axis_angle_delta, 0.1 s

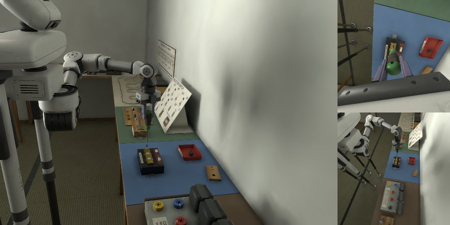R 581 218 240, 1 0 -100, 87 49 1, 31. Base. Camera 491 -907 709, 16 92 -37, 99 -14 7

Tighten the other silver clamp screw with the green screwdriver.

position: -0.2 0.1 -0.3; rotation: -0.98 0.13 0.16 0.5; gripper: 2.2
